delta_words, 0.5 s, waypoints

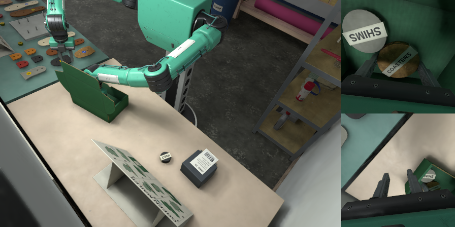R -469 807 1003, -1 100 1, 98 0 17, 40. L -301 968 837, -5 99 -10, 87 -1 -49, 89. Base. Camera 987, 8 76 64, 99 -11 0

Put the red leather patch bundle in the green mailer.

R right 0 L right 1 tipaway 0 open 6 B500500500
